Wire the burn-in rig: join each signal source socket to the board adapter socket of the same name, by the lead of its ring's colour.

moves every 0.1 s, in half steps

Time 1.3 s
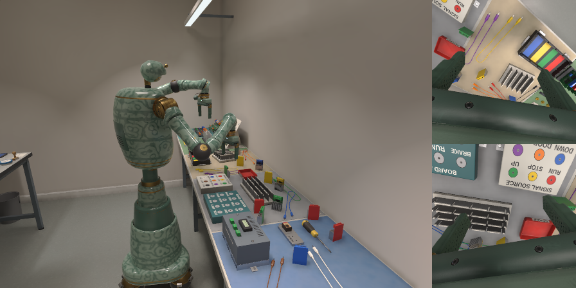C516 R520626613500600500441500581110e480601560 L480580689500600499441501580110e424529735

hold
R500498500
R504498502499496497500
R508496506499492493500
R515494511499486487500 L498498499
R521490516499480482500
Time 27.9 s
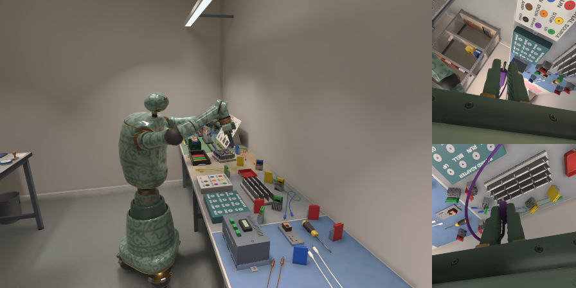C516 R522600584530595501502499600010e446579557 L488606664479561424593536504011e467601764

hold
R498498499
hold
hold
hold
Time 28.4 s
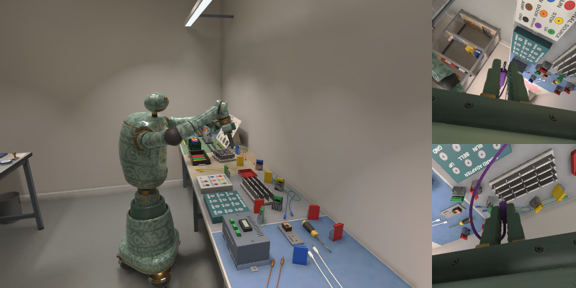C516 R522600582530595499503500600010e446579556 L488606664479561424593536504011e467601764

hold
hold
hold
hold
hold
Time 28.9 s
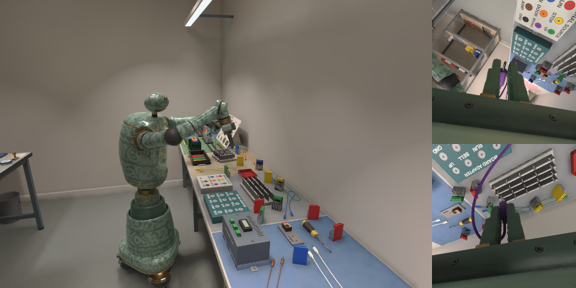C516 R522600582530595499503500600010e446579556 L488606664479561424593536504011e467601764

hold
R496540498 L497510507
R495582498 L495522515501502498500
R493606497 L498530519
R493614497 L496534523501502498500
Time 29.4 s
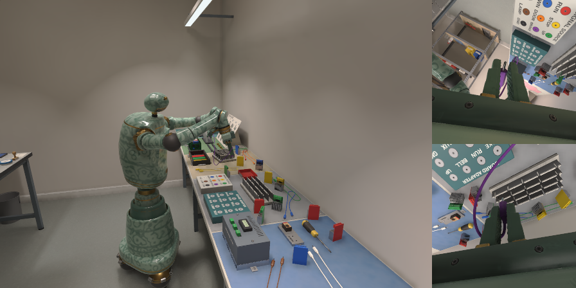C516 R521615582530595499503500600010e444588552 L487610666479562424593536503011e465603767

R493618497 L495534522501502498500
R493618497 L495530520503502499500
R495620498 L497524516
R496616500 L497518512
R496598500
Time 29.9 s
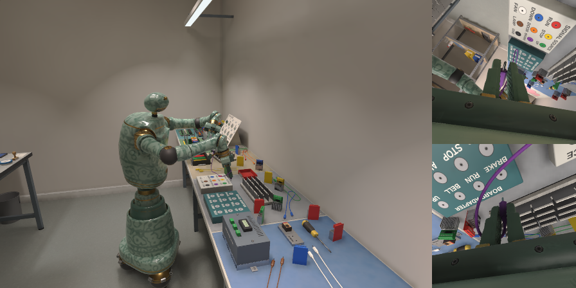C516 R520648581530595499503500600010e440603548 L487618671479563425594535503011e463608771

R496578500
R498556499
R498536499
R499516502 L499500502
hold
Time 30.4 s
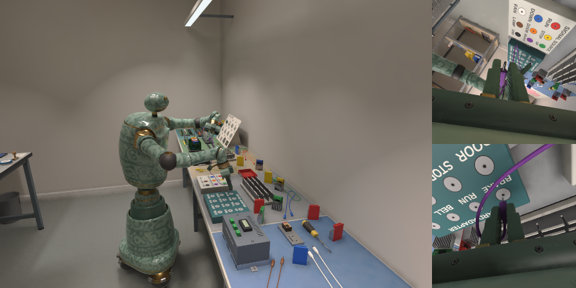C516 R520662581530595499503500600010e439609548 L487618671479563425594535502011e463608771

hold
hold
hold
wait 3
R502504501
R504512500
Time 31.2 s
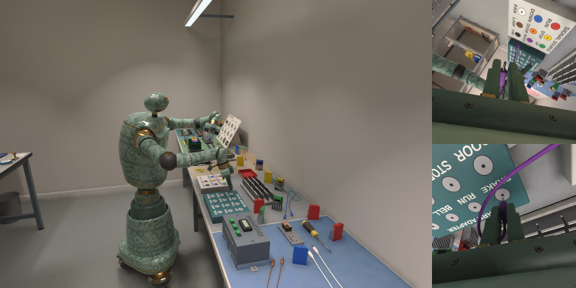C516 R521663581530595499503500600010e440609548 L486618671479563425594535502011e463608771

R503518499
R500518500
L498498499
hold
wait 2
R497504501
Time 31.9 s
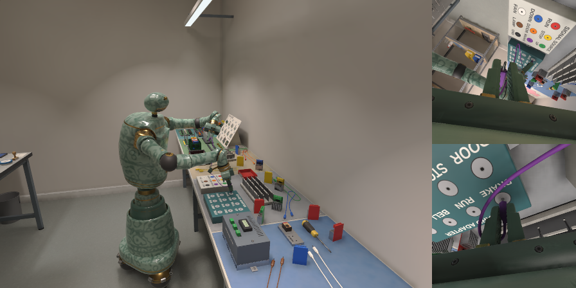C516 R521665581530595498504500600010e440611549 L487618671479563425594535502011e463608771

R498512499
R500524500501498503500
R500534500
R500530500
R500522500
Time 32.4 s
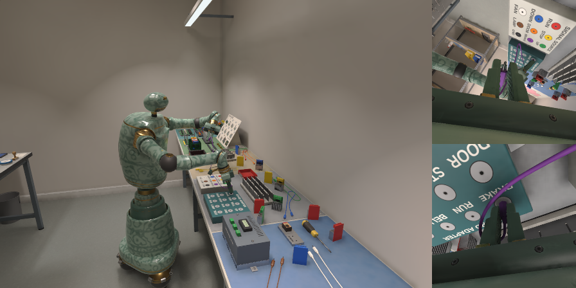C516 R521668581530595499503500600010e440612549 L486618672479563425594535502011e463608771

hold
hold
R498510499
R497498501499500502517
R497496501
hold
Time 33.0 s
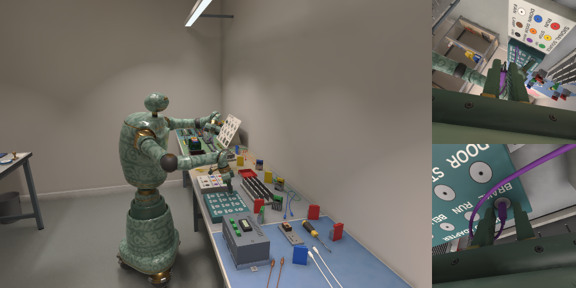C516 R521668581530596499503501600027e440612549 L487618671479563425594535502011e463608771

hold
R499490497501500498513
R501456498
R501414498
R499386497e508448497
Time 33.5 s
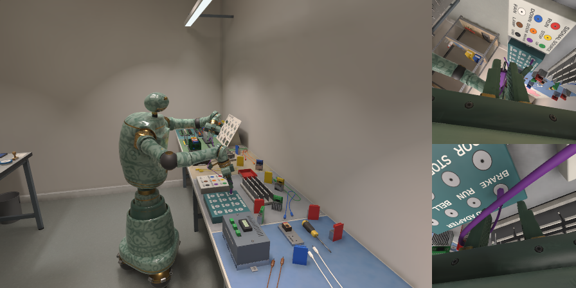C516 R521656581530595499503500600040e440609549 L487618671479563425594535502011e463608771

R497374501500502500500e509440500
R486376516509502504500
R475382537519502506500
R454404563527504508500
R435434587530504511500
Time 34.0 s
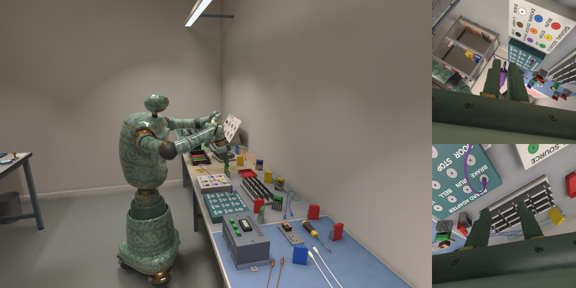C516 R513628592526596514505485599040e440595548 L486618671479563425594535502011e463608771

R425458598533504515500
R422472605536504516500
R418476610540504518500
R418476608540502518500
R419476606537502519500
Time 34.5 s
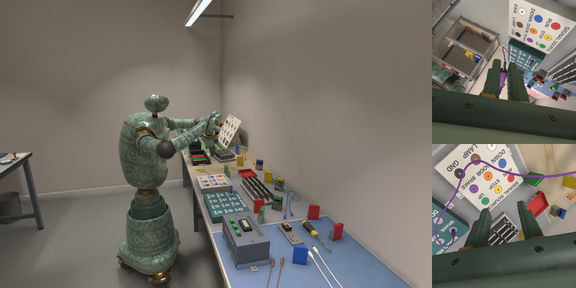C516 R493621619513589544513455588040e438593546 L486618671479563425594535502011e463608771

R418476608536502518500 L498504495
R418476608534502517500 L491522472
R421478607529500518500 L484542449
R442490603522500514500 L483546444
R468504600514500508500 L486538454498500499500
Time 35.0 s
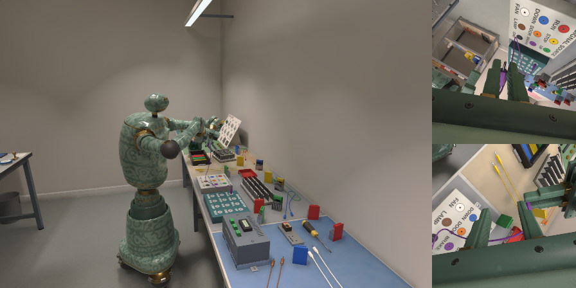C516 R475617647502577564521437575040e442595549 L484627661478563425594535502011e465612766

R501516571 L491522476
R523522537504500502500 L495506491
R519516511
R505506502
R500500500
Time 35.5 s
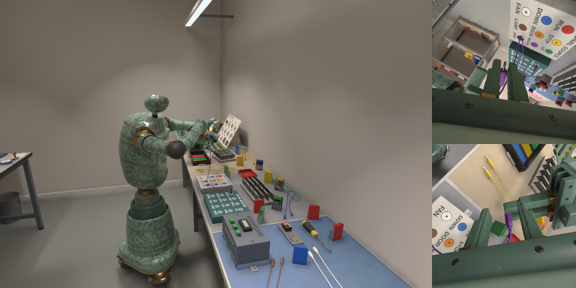C516 R478620655501576565522436574040e448597555 L483629659478562425594535502011e466614764

hold
hold
hold
hold
hold
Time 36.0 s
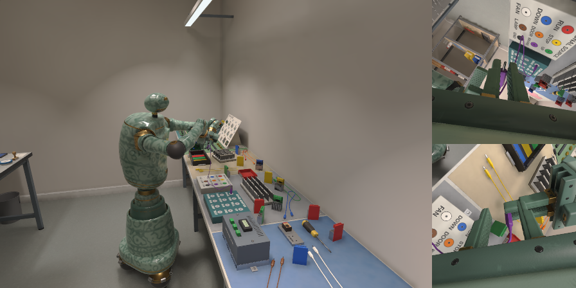C516 R478620655501576566522436573040e448597555 L483629659479562425594535502011e466614764

hold
hold
hold
R516510509500498500487
R531520514498498499500
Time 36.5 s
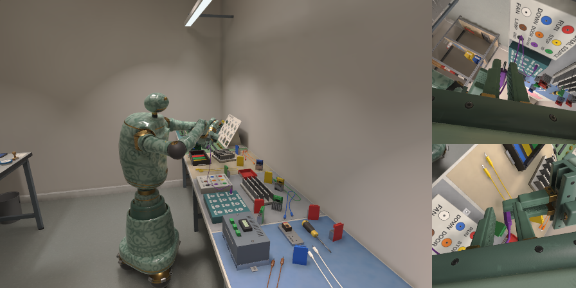C516 R481622656501576565522436574027e449597556 L483629659479562425594535502011e466614764

R534522513
R527516508
R514508504
R504500502500500500473
R498498499
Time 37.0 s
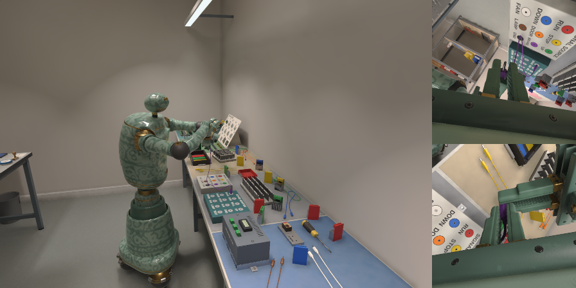C516 R486625657501576565521437574010e452599559 L483629659479562425594535502012e466614764

hold
hold
L499500502500500500515
hold
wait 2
L501496503
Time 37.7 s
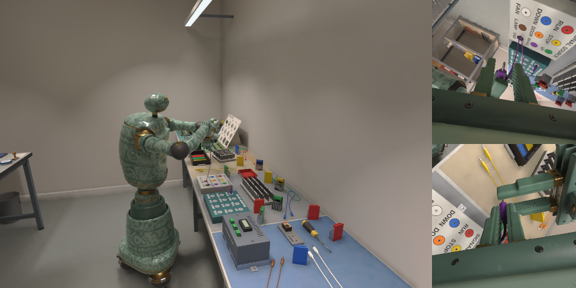C516 R485625657501576565521436574010e452599559 L483629659478562425594535502026e466615764

L506478525
R501500494498500499500 L512460547503498499500
R511510461486500492500 L509458563514486504500
R523522420472498483500 L503468567527472508500
R532530390458498477500 L492486567542454510500
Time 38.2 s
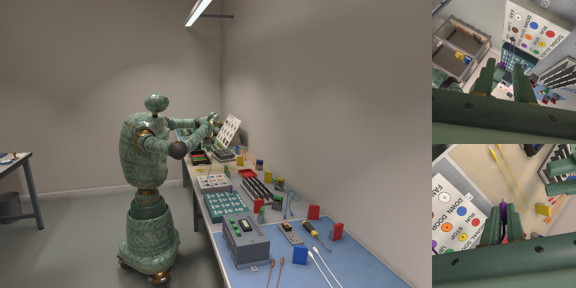C516 R488627649505582557517443580010e450598556 L485621672485569429592536516026e463605772

R536536376445496471500 L483500567551440510500
R537542374439494470500 L479506565551430508500
R536552380438494472500 L477508564549424504500
R528574403444496477500 L475512561545422498500
R519594434454496481500 L473512560539422491500
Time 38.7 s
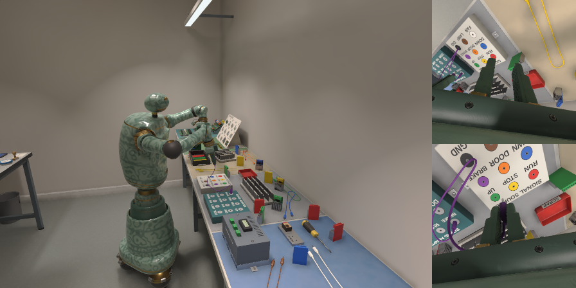C516 R498641618526596511504487599010e444596551 L479623689515593467557519580026e456581778

R509594465472498489500 L471510559532432488500
R500582489 L472506551523446488500
R498560499 L483504532512468492500
R497538501
R499518502 L497500501
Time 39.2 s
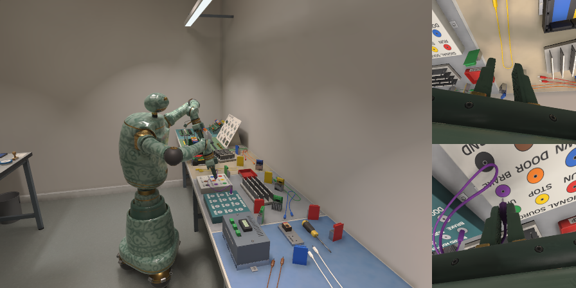C516 R499661613531595499503500600010e445604552 L474625700531595493521500598026e452568776

hold
L498498499
hold
hold
R500510500
R502520501
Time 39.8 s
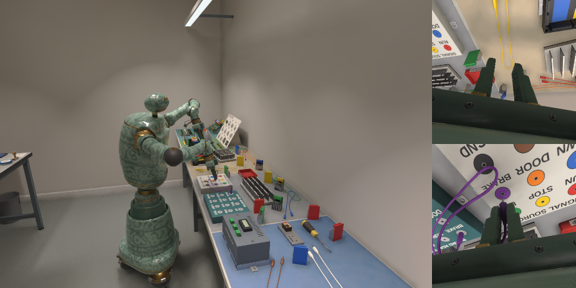C516 R499662613530595499503500600010e445605552 L474625700531595493521500598026e452568776

R502522501
R499518502
R497510501
hold
R498502499500498500500
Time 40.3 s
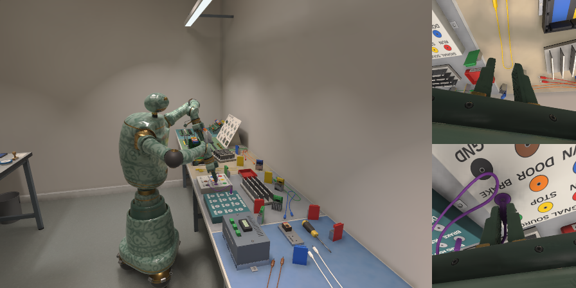C516 R500666613531595499503500600010e445607552 L474625700531595493521500598026e452568776

hold
hold
R498506499
R498512499
R500526500499500502500
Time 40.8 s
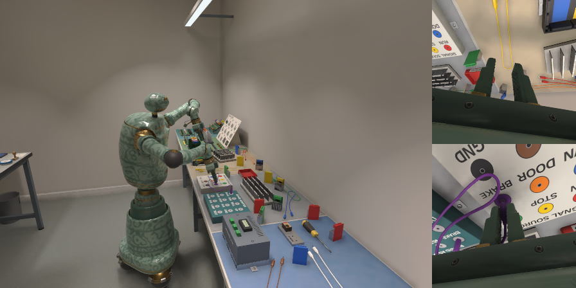C516 R500667613531595500502500600010e445608552 L474625700531595493521500598026e452568776

R500536500
R500532500500500504500
hold
hold
R498510499500500500500
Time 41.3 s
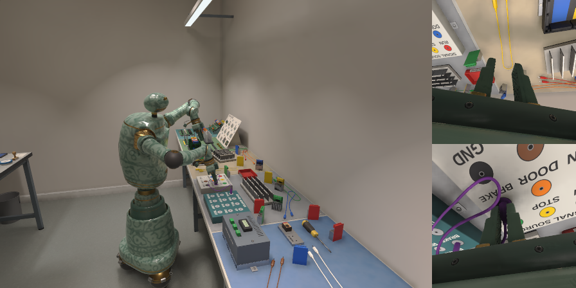C516 R500669613531595499502500600010e445609553 L474625700531595493521500598026e452568776

R498500499500500500517
R498498499
hold
hold
R497492501
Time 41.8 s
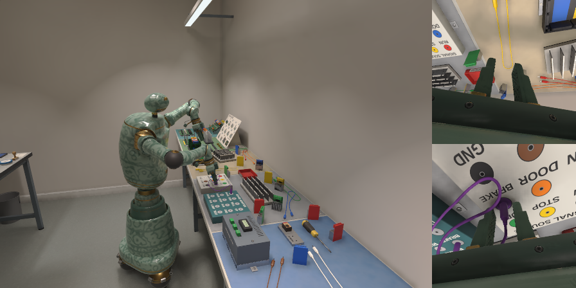C516 R500669613531595499502500600027e445609553 L474625700531595493521500598026e452568776

R497456501 L500502500502498501500
R496416498 L498502499
R496390500e500434496
R494384493 Le498496499
R492402459499496502500
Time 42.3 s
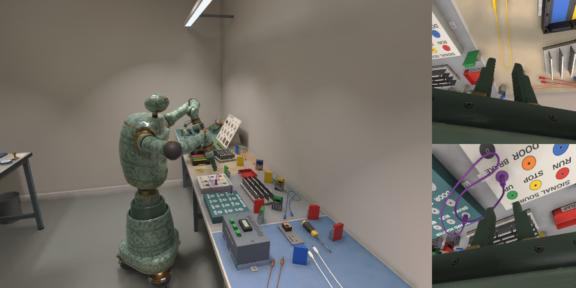C516 R498644612531595500502500600027e444596551 L474625700530595494520500598026e452568775

R487430422496492505500
R482458395494484508500
R480476384492476512500
R478486378492472514500
R476490377493470515500
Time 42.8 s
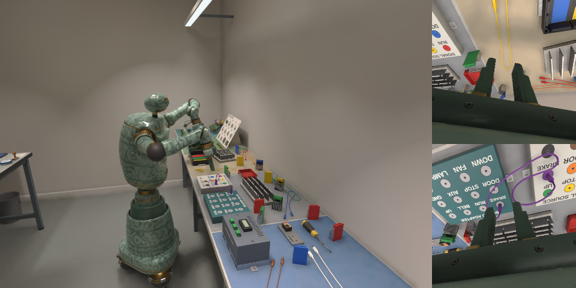C516 R493635582522597500482504598027e427594540 L474625700530595494520500598026e452568775

R477492376493468515500
R477492376493466516500
R476492377493466516500
R476492377495466515500
R477494376495468515500
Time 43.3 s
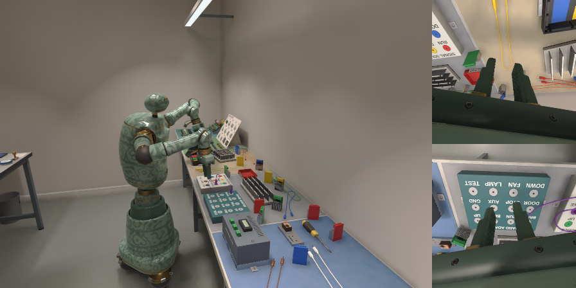C516 R487633549508600501451503587027e415596535 L474625700530595494520500598026e452568775

R479498376496470514500
R479506381497474512500
R480512388498478510500
R484520414498488505500
R491524443
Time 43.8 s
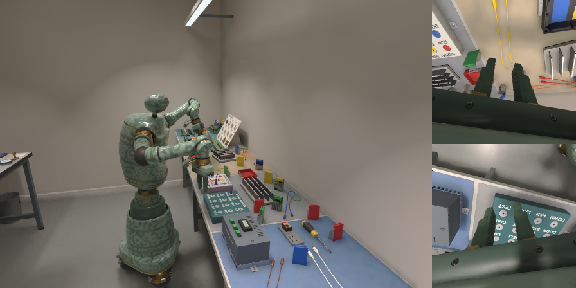C516 R482636521500600501436499576027e413597534 L474625699530595494520500598026e452568775

R495516472
R498506490
hold
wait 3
R499500502
hold
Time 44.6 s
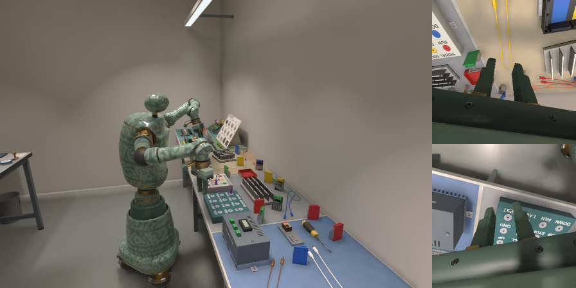C516 R482638519500600500436500577027e413598534 L474625699530595494520500598026e452567775

hold
hold
B500500502
B501502508
B503504518
R501498503 L501500503499500502500 B505505528
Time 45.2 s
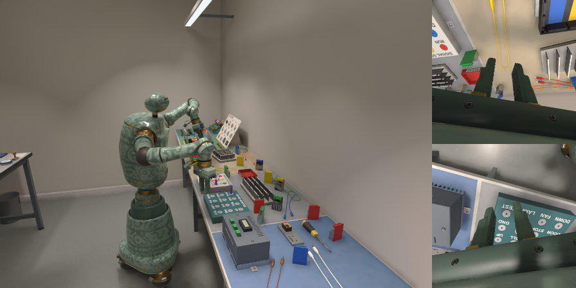C516 R486638523501600500434500575027e417598536 L474625703531595495517500598026e450567778

B506506536
B507508544
B509510552
L498500504 B510512560
B510513566
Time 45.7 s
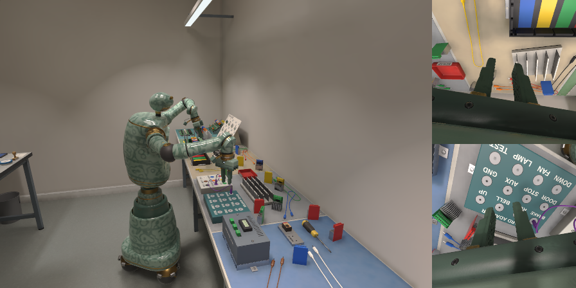C516 R515638550500600500422500562027e445598551 L471625725530595500500500600026e434568795

B511514571
B512514574
B512515577
B512515580
B512516581
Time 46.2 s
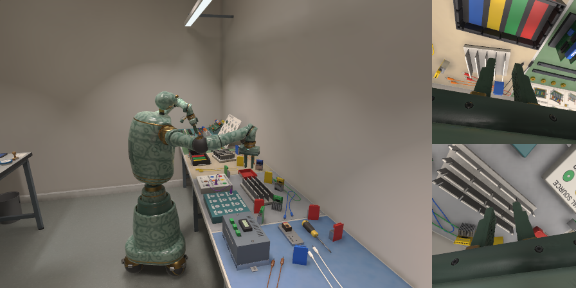C516 R550638604500600500407500537027e482598585 L458625759529595509471500596026e402568816

B512516580
B512515580
B512514577
B512514573
B511513568
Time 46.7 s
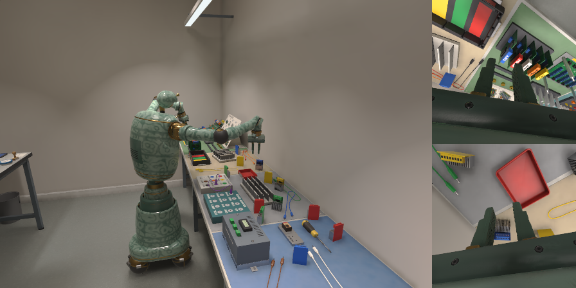C516 R568638667500600500400500509027e508598629 L434625789525595517445500583026e365568827

B510512563
B509511556
B508510549
B507508541
B505506532
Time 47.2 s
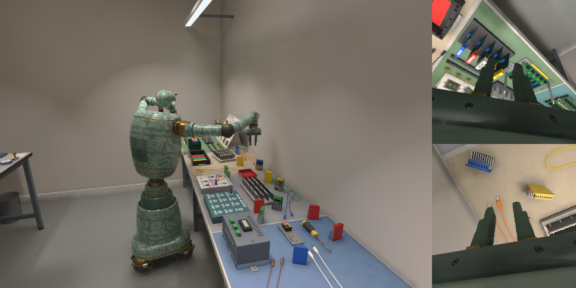C516 R569638713500600500401500488027e518598663 L413625805521595521429500570026e338568828

B503504523
B502502513
hold
hold
hold
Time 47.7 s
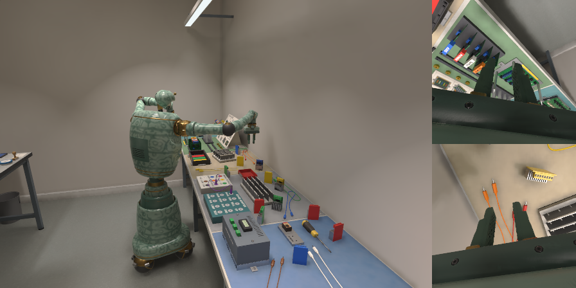C516 R568638723500600500401500484027e520598671 L408625808520595522426500567026e332568827

hold
hold
hold
R522538501 L503498499
R542580504 L506498501501502498500
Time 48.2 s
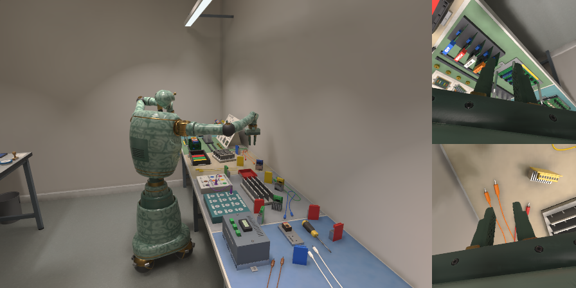C516 R571643723500600500401500484027e520599672 L409625808521595522426500567026e332568827

R557606506500502500500
R559608505500502500500
R549592503
R537570501
R522538501
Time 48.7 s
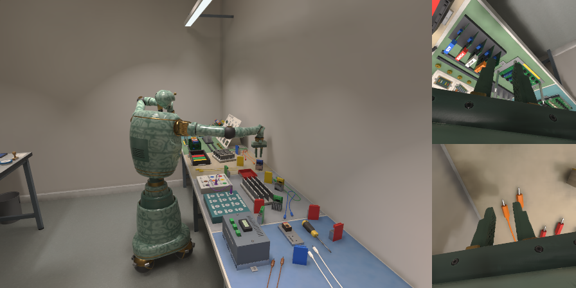C516 R583667724499600500401499485027e522607686 L409625808521595522426500568026e333568827

hold
hold
hold
R497534516500500500495
R494566528
